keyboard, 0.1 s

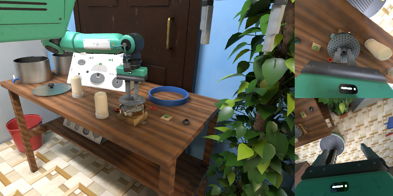R 166 49 394, 1 100 0, 70 -1 -71, 110. L -57 313 742, -1 100 0, -96 -1 28, 21. Camera 1167, 1 39 92, 100 -1 0

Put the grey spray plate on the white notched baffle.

L> f7 x21
